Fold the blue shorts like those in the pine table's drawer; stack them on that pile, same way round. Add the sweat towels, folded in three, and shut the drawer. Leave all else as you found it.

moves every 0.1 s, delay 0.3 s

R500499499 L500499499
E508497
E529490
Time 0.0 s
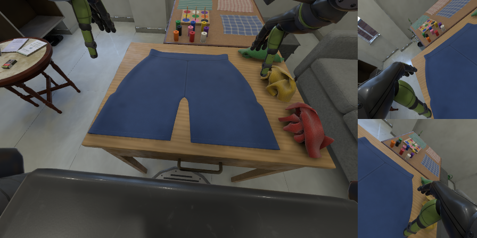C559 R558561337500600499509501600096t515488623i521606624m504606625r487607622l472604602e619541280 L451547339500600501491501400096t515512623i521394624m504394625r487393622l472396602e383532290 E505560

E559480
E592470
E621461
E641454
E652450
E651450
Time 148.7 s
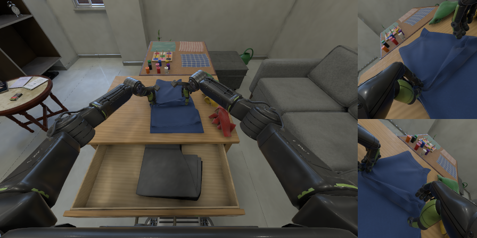C550 R510630397495600499481500598056t515511624i521582625m504582625r488583622l472585609e562576311 L463637398514599498486500401000t512461622i522451625m504440623r488444620l472414610e421581305 E500550

R517492499501497497500
R517494499501498497500
R517496499501498498500
R515497499500498498500
R511498498
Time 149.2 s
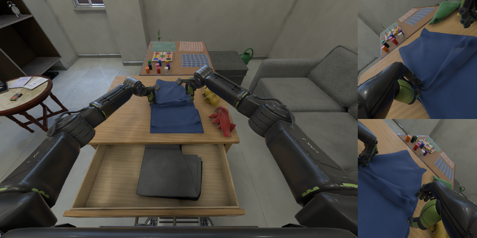C550 R518626397500600500476500597056t515511624i521582625m504582625r488583622l472585609e569574311 L463637398514599498486500401000t512461622i522451625m504440623r488444620l472414610e421582305 E500550

R507498498
hold
hold
hold
R500499499501500500500
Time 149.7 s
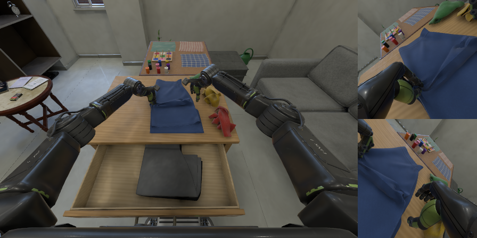C550 R524625397503600500474500597056t515511624i521582625m504582625r488583622l472585609e572574310 L463637398514599498486500401000t512460622i522451625m504440623r488444620l472414610e421582305 E500550

R500499498
R499499494498501500500
R498499490496503500500
R496498485494505501500
R496500480493506501500
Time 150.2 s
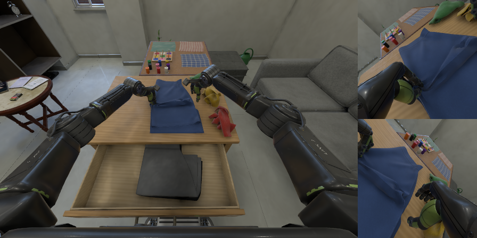C550 R523625396503600499475502597056t515511624i521582625m504582625r488583622l472585609e572574310 L463637398514599498486500401000t512460622i522451625m504440623r488444620l472414610e421582305 E500550

R496501479493506501500
R497501480493505501500
R496501482493505501500
R496501482493505501500
R495502482494504501500
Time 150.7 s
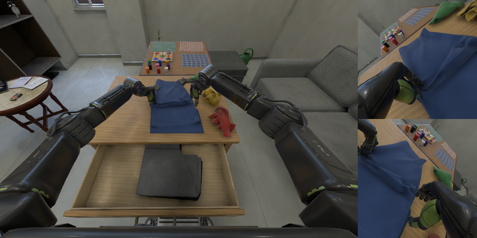C550 R521626386500599487485513598056t515511624i521582625m504582625r488583622l472585609e574575309 L463637398514599498486500401000t512460622i522451625m504440623r488444620l472414610e421582306 E500550

R496503483495503501500
R497503485496503501500
R497503485e503502499
R497504486498501500500e503501499
R498505487498501500500
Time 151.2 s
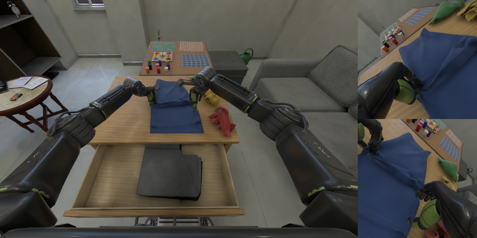C550 R519627378497597478491522597056t515511624i521582625m504582625r488583622l472585609e576577308 L463637398514599498486500401000t512460622i522451625m504440623r488444620l472414610e421582306 E500550

R497507488
R497509489
R498511490
R498512492
R499510494
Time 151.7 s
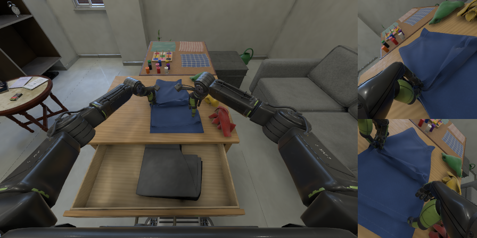C550 R517631371497597476493524597056t515511624i521582625m504582625r488583622l472585609e578579307 L463637399514599498486500401000t512460622i522451625m504440623r488444620l472414610e421582306 E500550

R499507496
hold
hold
hold
R500499499
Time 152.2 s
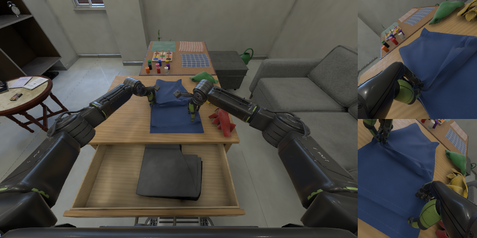C550 R517636369497597476493524597056t515511624i521582625m504582625r488583622l472585609e578581306 L463637399514599498486500401000t512460622i522451625m504440623r488444620l472414610e421581306 E500550

R500500498
R500501498
R500502498
R500502498
R500501498
R500501498500501500500
R500501498
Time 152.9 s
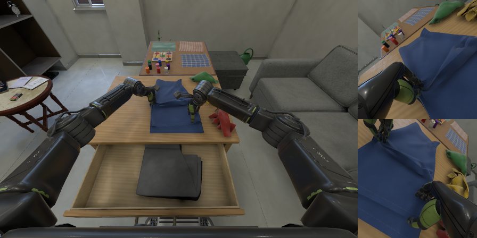C550 R516637368497597476493524597056t515511624i521582625m504582625r488583622l472585609e578582305 L463637399514599498486500401000t512460622i522451625m504440623r488444620l472414610e421582306 E500550

R500501498
hold
hold
hold
R501499497
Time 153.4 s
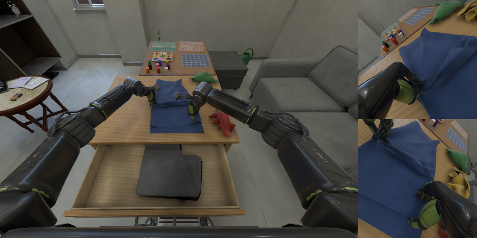C550 R516638368497597476494524597056t515511624i521582625m504582625r488583622l472585609e578583305 L463637399514599498486500401000t512460622i522451625m504440623r488444620l472414610e421582306 E500550

R501499495
R501499493
R500499492
R500499491
R501499491
R501499491
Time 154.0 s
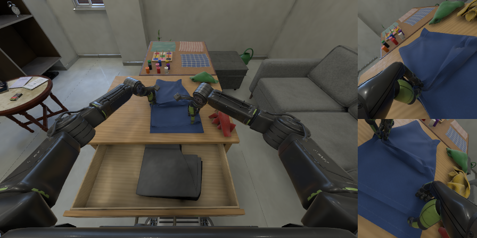C550 R517638366496597476494524597056t515511624i521582625m504582625r488583622l472585609e580583304 L463637399514599498486500401000t512460622i522451625m504440623r488444620l472414610e421582306 E500550

R501499490
R500499490
R500499491
R501499491
R501499491
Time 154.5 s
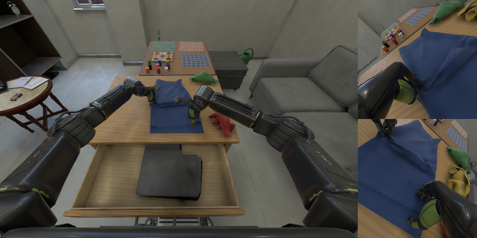C550 R517638361496597476494524597056t515511624i521582625m504582625r488583622l472585609e583584303 L463637399514599498486500401000t512460622i522451625m504440623r488444620l472414610e421582306 E500550

R501499491
R500499491e504498499
R500499491
R501499493
R501499494
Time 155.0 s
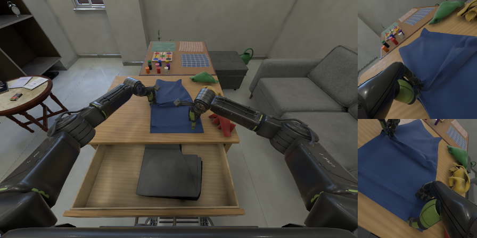C550 R517638357496597476494524597056t515511624i521582625m504582625r488583622l472585609e585584301 L463637399514599498486500401000t512460622i522451625m504440623r488444620l472414610e421581306 E500550

R500499496
hold
hold
hold
hold
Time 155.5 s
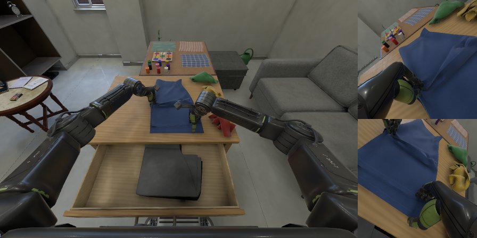C550 R517638354496597476494524597056t515511624i521582625m504582625r488583622l472585609e586585301 L463637399514599498486500401000t512460622i522451625m504440623r488444620l472414610e421582306 E500550

hold
R500498500
R500498501501499500500
R500499502
R500499502
hold
R500498501
R500499501
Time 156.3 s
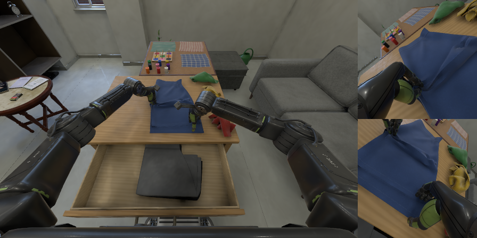C550 R517638355497597476493523597056t515511624i521582625m504582625r488583622l472585609e586584301 L463637399514599498486500401000t512460622i522451625m504440623r488444620l472414610e421582306 E500550

R500499501
hold
R500499500
R500499500
R501499500
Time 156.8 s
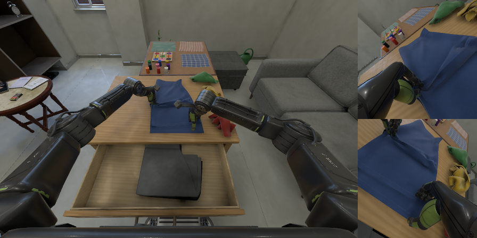C550 R517638356497597476493523597056t515511624i521582625m504582625r488583622l472585609e586584301 L463637399514599498486500401000t512460622i522451625m504440623r488444620l472414610e421582306 E500550

R501500500
R500501500
R500502500
R500502499
R500501499
R500501499
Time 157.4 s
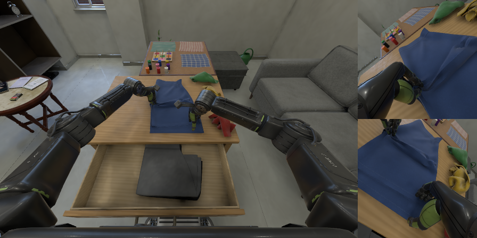C550 R517639357497597476493523597056t515511624i521582625m504582625r488583622l472585609e585584301 L463637399514599498486500401000t512460622i522451625m504440623r488444620l472414610e421582306 E500550

R500499499m501501500
hold
hold
Rm500501500
Rm500502500
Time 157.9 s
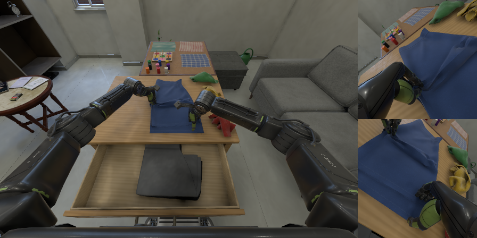C550 R517639357497597476493523597056t515511624i521582625m504582625r488583622l472585609e585585301 L463637399514599498486500401000t512460622i522451625m504440623r488444620l472414610e421582306 E500550

Ri501501500
hold
R500499498i501501501
R500499497
R501499495m500501501
R501500493
R500500492499500500500i499499500
R500500491m499499500
R500500491i499498499
R501500492
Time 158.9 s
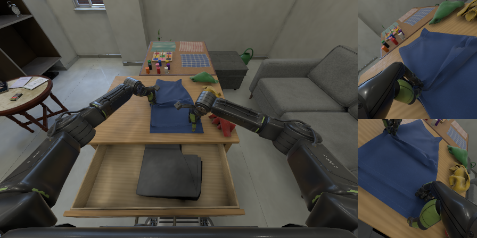C550 R517639355497597477493523597058t515511624i522584626m504584626r488583622l472585609e586585301 L463637399514599498486500401000t512460622i522451625m504440623r488444620l472414610e421582306 E500550

R501500492m500498500
R501500491
R501500492
R501500492m500497500
R500500492
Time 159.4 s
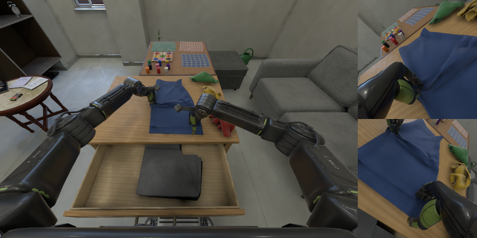C550 R517639351497597476493524597057t515511624i521582625m504584626r488583622l472585609e588586299 L463637399514599498486500401000t512460622i522451625m504440623r488444620l472414610e421582306 E500550

R500500491499501500500
R500500492
R501500493
R501500494m500498499
R500500495i500501500
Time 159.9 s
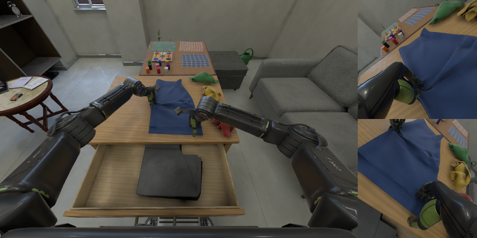C550 R517639347496597476493524597056t515511624i521582625m504582625r488583622l472585609e589586298 L463637399514599498486500401000t512460622i522451625m504440623r488444620l472414610e421582306 E500550

hold
Rm500501500
Ri501500501m500502501
hold
hold
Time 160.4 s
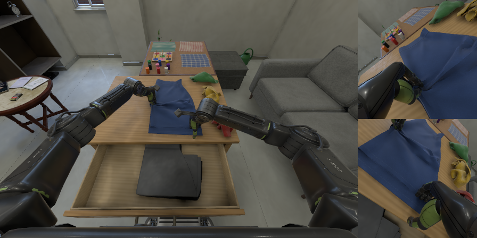C550 R518639345496597475494524597056t515511624i521583626m504582625r488583622l472585609e590587298 L463637399514599498486500401000t512460622i522451625m504440623r488444620l472414610e421582306 E500550

Ri500499500m500501500
R500497500
R500491501
R500485502
R500481506
R500481510501499500500
R500485514
R501490518502498500500
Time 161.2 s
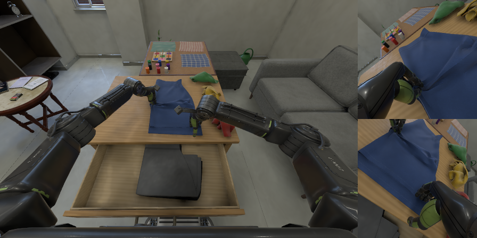C550 R518634347496597475494525597056t515511624i521582626m504582625r488583622l472585609e590584299 L463637399514599498486500401000t512460622i522451625m504440623r488444620l472414610e421582306 E500550

R502493521503497500500
R502494524504497499500e494493506
R502494527505497499500e493491507
R503495529506497499500
R504495529506497499500
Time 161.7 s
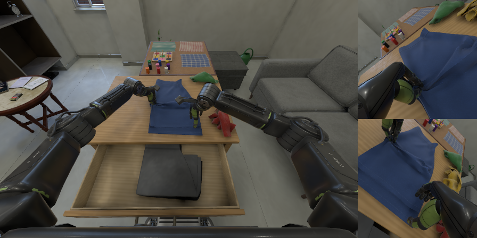C550 R518629358498598479490521597056t515511624i521582626m504582625r488583622l472585609e587581302 L463637399514599498486500401000t512460622i522451625m504440623r488444620l472414610e421582306 E500550

R504496529506497499500
R504497529506497499500
R503498528505497499500
R504499527505497499500
R504500526505497500500
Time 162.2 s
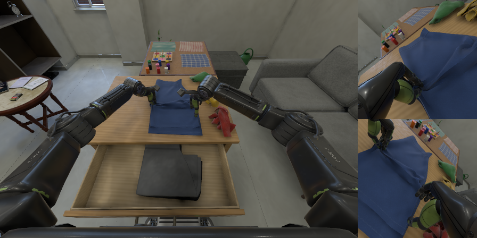C550 R520628374501599489484511598056t515511624i521582626m504582625r488583622l472585609e583578305 L463637399514599498486500401000t512460622i522451625m504440623r488444620l472414610e421582306 E500550

R504501525505497500500
R503502524505497499500
R503502522504497499500
R503502518503498500500
R503502513503499500500
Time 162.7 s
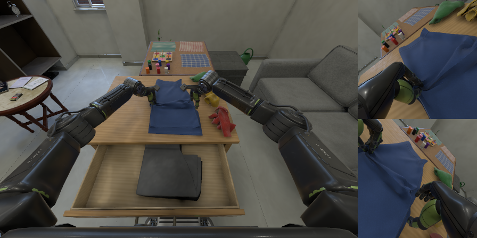C550 R522629389503600497478504598056t515511624i521582626m504582625r488583622l472585609e576577308 L463637398514599498486500401000t512460622i522451625m504440623r488444620l472414610e421582306 E500550

R502501508503499500500
hold
R500499500
hold
hold
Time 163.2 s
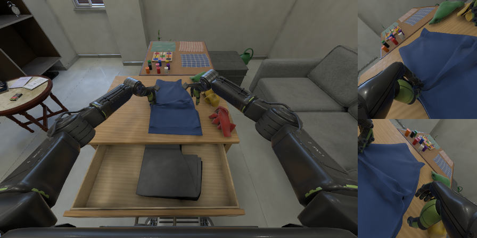C550 R524630396503600501476500597056t515511624i521582626m504582625r488583622l472585609e572577309 L463637398514599498486500401000t512460622i522451625m504440623r488444620l472414610e421582305 E500550

R500501499t500495500i500505500m500505500r500505500l500505500
R500504499
R501507498
R502509498
R502510498500500499500
R501510498
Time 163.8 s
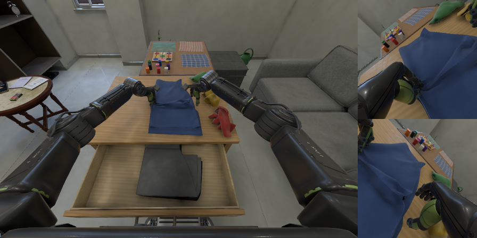C550 R524632396503600501476500597065t515507624i521587626m504587625r488587622l473589609e572578309 L463637398514599498486500401000t512460622i522451625m504440623r488444620l472414610e421582305 E500550

R500509498500500500500
R501508499
R501505499e497499502
R501503499
hold
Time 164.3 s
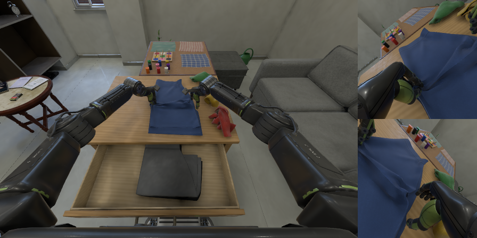C550 R524638396504600501476500597066t515506624i521587626m504587625r488587622l473589609e570580308 L463637398514599498486500401000t512460622i522451625m504440623r488444620l472414610e421582305 E500550

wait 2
R500499499
R500501499
R500503498
R500503498
R500502499
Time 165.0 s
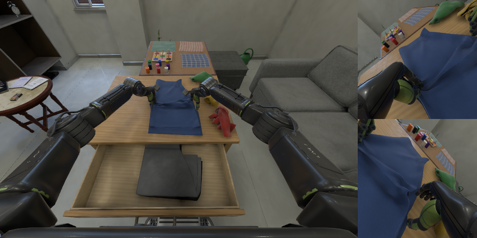C550 R524639396503600501476500597066t515506624i521587626m504587625r488587622l473589609e570580308 L463637398514599498486500401000t512460622i522451625m504440623r488444620l472414610e421581306 E500550

R500502499
R500503499
R500503499
R500503498
R500503498
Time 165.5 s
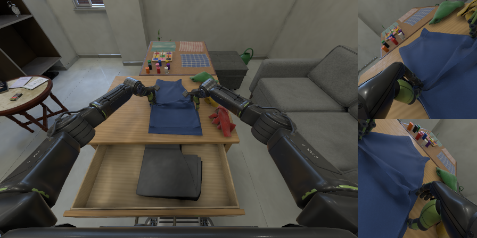C550 R524641396503600501476500597066t515506624i521587626m504587625r488587622l473589609e570581308 L463637398514599498486500401000t512460622i522451625m504440623r488444620l472414610e421582306 E500550

R500504498
Ri500501499
hold
R500504498
R501504498i500501500
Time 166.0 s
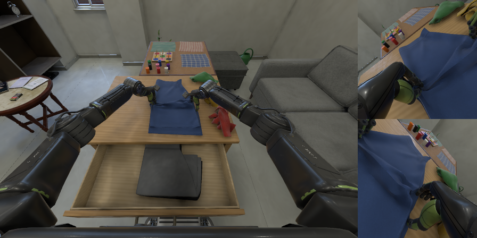C550 R524642397503600502476499597066t515506624i521586626m504587625r488587622l473589609e569581308 L463637399514599498486500401000t512460622i522451625m504440623r488444620l472414610e421582306 E500550

R501504498
hold
Rt502501500
Ri500501501
hold
Rt502501501
Ri501502500
hold
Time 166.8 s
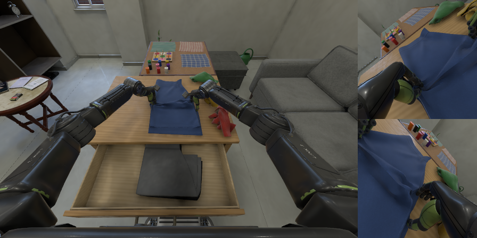C550 R524642397503600501475500597066t515506624i521587626m504587625r488587622l473589609e569581308 L463637399514599498486500401000t512460622i522451625m504440623r488444620l472414610e421582306 E500550

Rt501504500i500497500m500495500r500495500l500497500
Rt500503500i500496500l500497500
R501504498i500496500m500495500r500495500l500499499
Rt500504500i500496500m500495500r500495500
Ri500495500m500495500r500495500l499503498
Rm500495500r500495500l499506498
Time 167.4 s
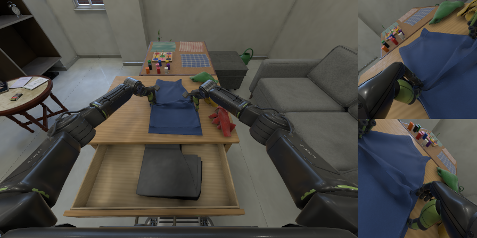C550 R524642397503600501475500597063t515506625i521585625m504582625r488583622l474583611e569581308 L463637399514599498486500401000t512460622i522451625m504440623r488444620l472414610e421582306 E500550

Rt500505500i500495500m500495500r500495500l499508498
Ri500495500m500495500r500495500
Rt501505500i500495500m500495500r500495500
Rt501505500i500495500m500495500r500495500
Rt501506500i500495500m500495500r500495500
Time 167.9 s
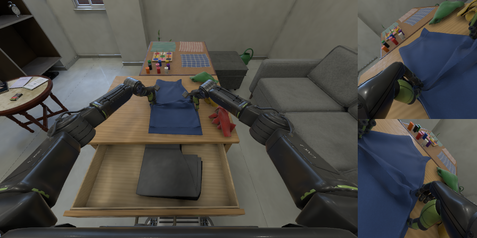C550 R524642397503600501476500597055t514508624i521582625m504574625r488575622l473589609e569581308 L463637399514599498486500401000t512460622i522451625m504440623r488444620l472414610e421582306 E500550

Ri500495500m500495500r500495500
Rt501506500i500495500m500495500r500495500
Rt500506500i500495500m500495500r500495500
Rt500506500i500495500m500495500r500495500
Rt500506500i500494500m500495500r500495500
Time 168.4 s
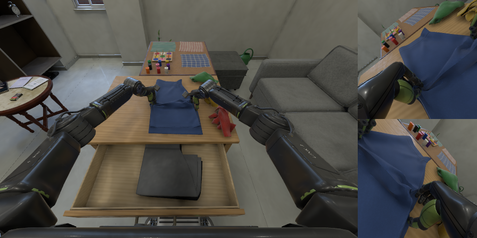C550 R524642397503600501475500597047t515511624i521579626m504566625r488567622l473590609e569581308 L463637399514599498486500401000t512460622i522451625m504440623r488444620l472414610e421582306 E500550

Rt501506500m500495500r500495500
Rt501506500i500494500m500495500r500494500
R502505497t501506500i500494500m500495500r500494500
Rt500506500i500493500m500495500r500494500
Rt500506500i500492499m500495500r500494500
